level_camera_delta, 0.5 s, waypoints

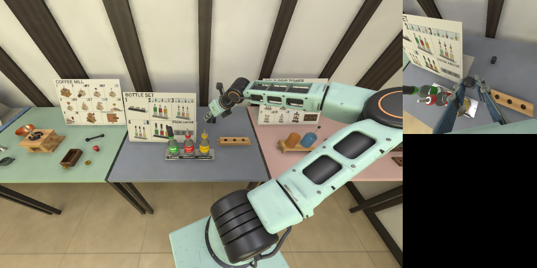R 43 511 591, -31 83 47, 83 0 55, 26. Base. Camera 731, 0 74 67, 100 0 0

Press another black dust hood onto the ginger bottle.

R480448424500500500489 B500500500
